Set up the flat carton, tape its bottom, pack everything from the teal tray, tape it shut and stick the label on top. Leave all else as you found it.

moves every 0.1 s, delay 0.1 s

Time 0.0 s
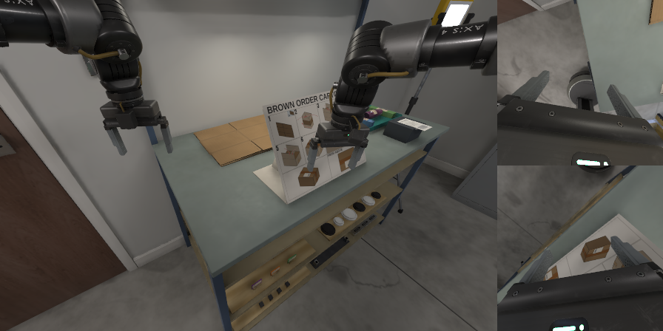C536 R556578358500600500400500491110e594497310 L431565359500600500600500509110e411492298 E495536

hold
R500498500 L500498500
R500493500e500493500 L500493500e500493500
R500485500e500485500 L500485500e499485500
R500478499e500478500 L500478499e500478500
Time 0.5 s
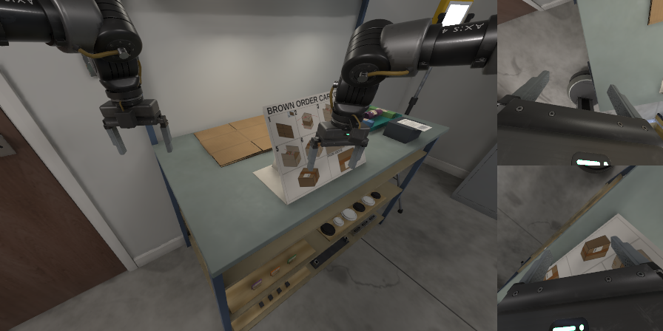C536 R556578358500600500400500491110e594497309 L431565359500600500600500509110e411492298 E495536

R500473499e499476499 L500474499e502476499
R500472500e499475498 L500472499e503476499
R500475500e499477499 L500474500e502477500
R500479500e500479500 L500478500e500479500
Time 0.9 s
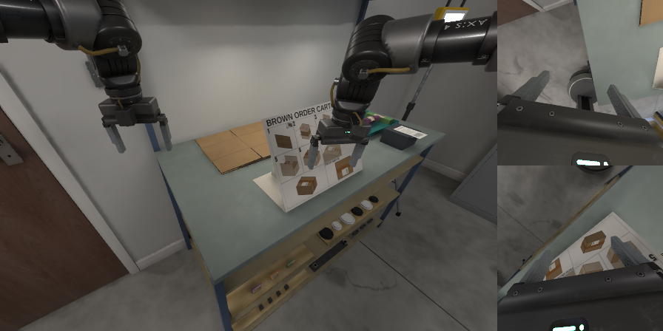C536 R556576359500600500400500491110e594497309 L431563359500600500600500509110e412493298 E495536

R500479500e500479500 L500480501e500479500
R500479500e500479500 L500480500e500479500
R500480499e500480500 L500480500e500479500
R500480500e500479501 L500479499e500479500
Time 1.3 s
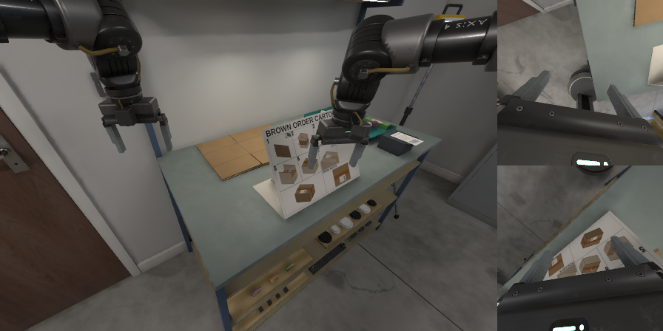C536 R556576358500600500400500491110e594497309 L431563359500600500600500509110e412493298 E495536

R500479500e500479501 L500479500e499479500
R500479500e500479500 L500479500e499479500
R500481500e501480501 L500481500e498480501
R500487500e502484502 L500487499e496483501
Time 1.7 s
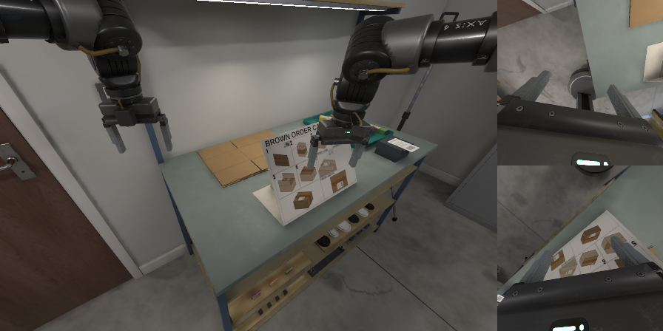C536 R556577358500600500400500491110e594497309 L431564359500600500600500509110e412493298 E495536

L500494500
hold
R500500500
L500499500
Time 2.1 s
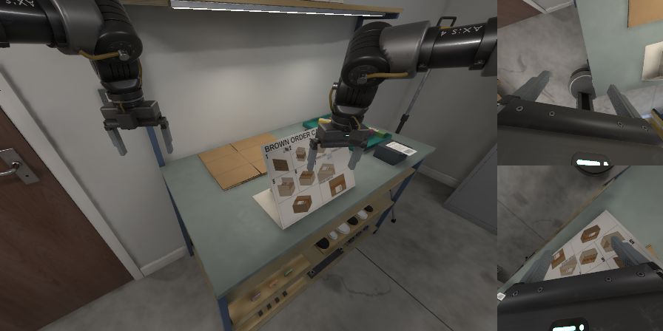C536 R556579358500600500400500491110e594497310 L431565359500600500600500509110e411492298 E495536

hold
hold
B500500498
B499500492
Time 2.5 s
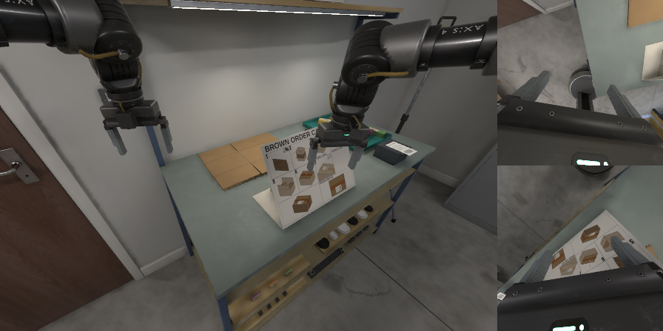C535 R556578359500600500400500491110e594497310 L431565359500600500600500509110e411492298 E495536

B499500484
B499500475
R502500499 L502499500 B498500467
B497500459
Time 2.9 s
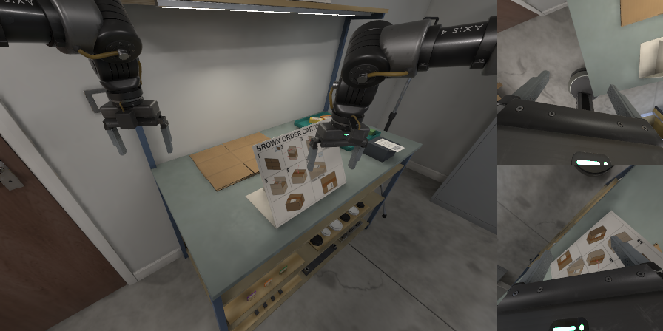C536 R556578358500600500400500491110e593497311 L431565359500600500600500509110e410492297 E495536

R502500499 L502500500 B497500453
B496500446
B496500440
L501499499 B496500434
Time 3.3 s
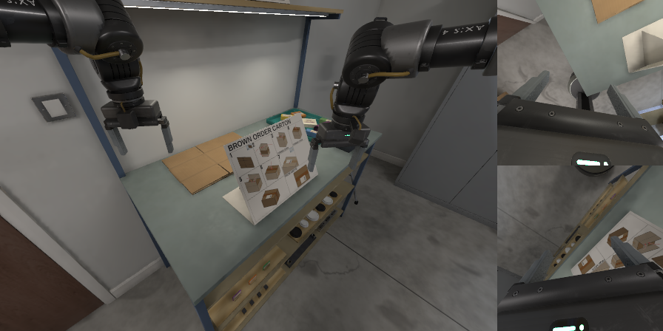C536 R557579358500600500400500491110e593497312 L431565359500600500600500509110e410492296 E495536

R501499499 B495500428
B495500424
L501499499 B495500420
B495500418
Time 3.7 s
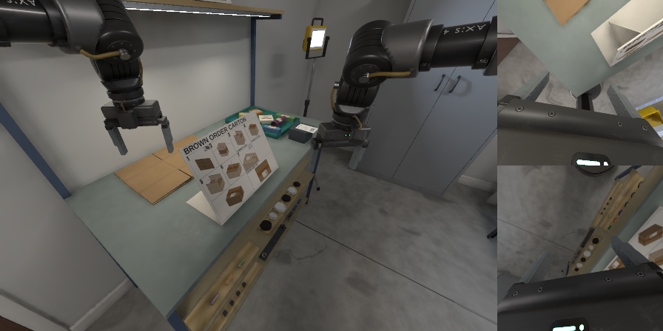C536 R557578358500600500400500491110e592497312 L431565359500600500600500509110e409492296 E495536

B494500417
L500500500 B494500414
B494500413
R501500499 B494500415
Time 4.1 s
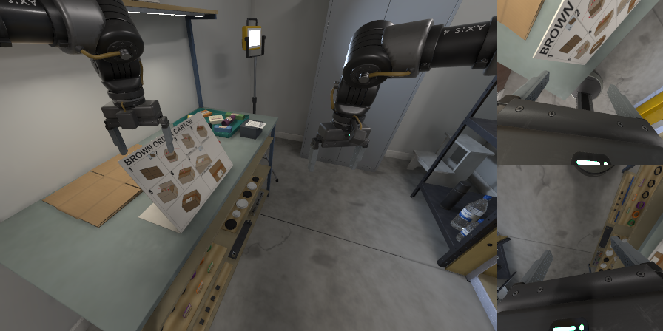C536 R557578358500600500400500491110e595497309 L431565360500600500600500509110e412493298 E495536

B494500417
B495500418
B495500421
B495500425
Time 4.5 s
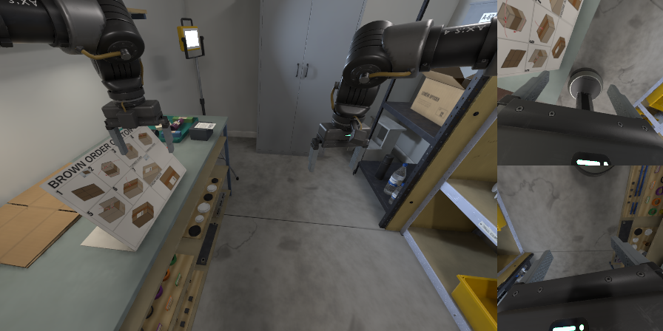C536 R557578358500600500400500491110e592497312 L431565360500600500600500509110e409493296 E495536

B495500428
L499499499 B495500434
R499499500 B496500439
B496500445
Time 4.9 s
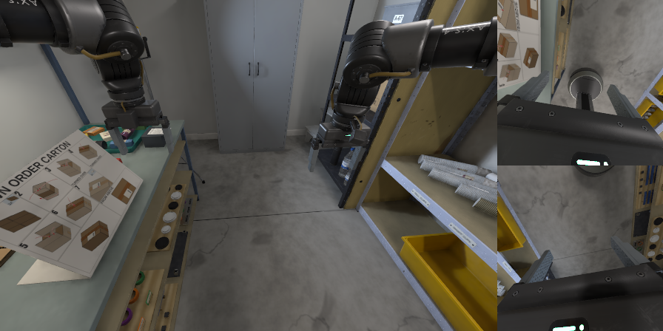C536 R557579358500600500400500491110e593497312 L431565359500600500600500509110e410492297 E495536

B497500453
B497500460
L499500499 B498500468
R498500500 L498500499 B498500475
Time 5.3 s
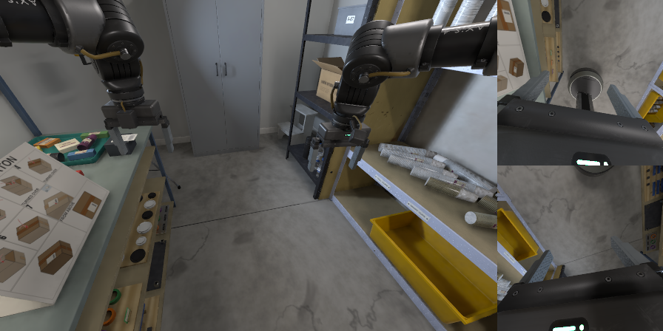C536 R557578358500600500400500491110e595497309 L431565359500600500600500509110e412492298 E495536

B499500484
L498500499
B502500499
B509500501
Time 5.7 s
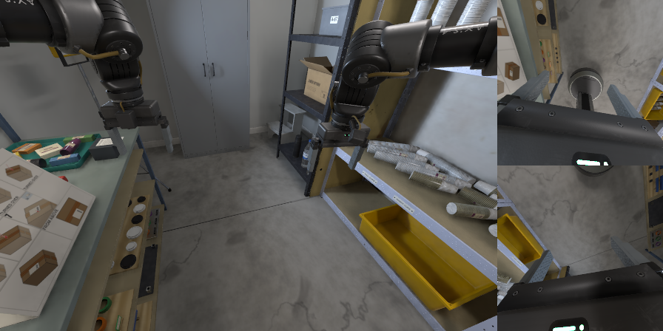C536 R556578358500600500400500491110e594497310 L431565359500600500600500509110e411492298 E495536

R499500501 B519500500
B528500501
L500503505 B536500502
B544500502
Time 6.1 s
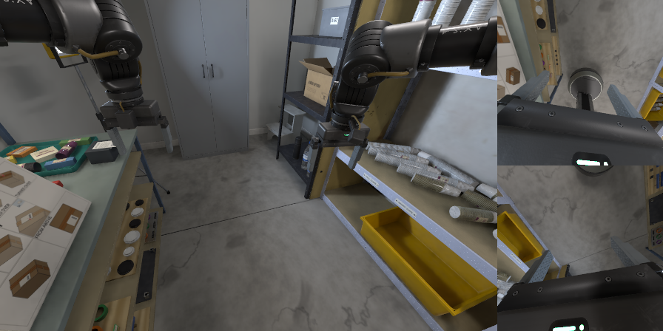C535 R556578359500600500400500491110e594497309 L431565359500600500600500509110e411492297 E495536

B551500502
B557500501
B562500501
B567500500
